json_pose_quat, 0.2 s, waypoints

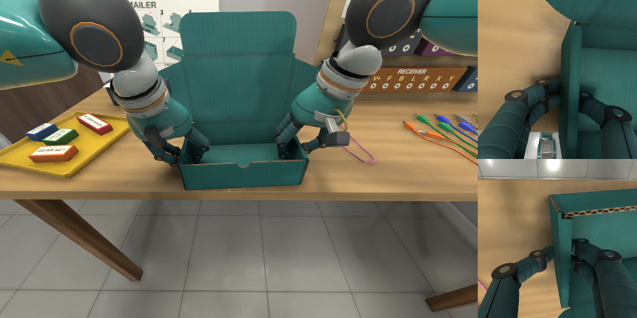R 472 -112 32, 21 16 -97, -6 99 15, 4, tips 0 -10 143, 12 10 145, -12 11 146. L 463 110 25, 32 -7 -95, 3 -100 8, 4, tips 0 20 144, 12 0 145, -12 0 145. Base. Head 0 42. Camera 191 0 266, 74 0 -67, 0 -100 0
{"right": {"position": [0.472, -0.112, 0.032], "rotation": [0.106, -0.023, 0.991, 0.078], "gripper": 0.004, "thumb": [0.000, -0.010, 0.143], "index": [0.012, 0.010, 0.145], "middle": [-0.012, 0.011, 0.146]}, "left": {"position": [0.463, 0.110, 0.025], "rotation": [0.038, 0.986, 0.024, 0.159], "gripper": 0.004, "thumb": [0.000, 0.020, 0.144], "index": [0.012, 0.000, 0.145], "middle": [-0.012, 0.000, 0.145]}, "base": [0.000, 0.000, 0.000], "head": [0.000, 0.734]}

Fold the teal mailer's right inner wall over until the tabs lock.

{"right": {"position": [0.472, -0.110, 0.030], "rotation": [0.108, -0.027, 0.994, -0.001], "gripper": 0.000, "thumb": [0.000, 0.001, 0.138], "index": [0.012, 0.005, 0.143], "middle": [-0.012, -0.001, 0.141]}, "left": {"position": [0.462, 0.109, 0.022], "rotation": [0.039, 0.986, 0.024, 0.158], "gripper": 0.000, "thumb": [0.000, 0.001, 0.136], "index": [0.012, 0.009, 0.141], "middle": [-0.012, 0.016, 0.137]}}
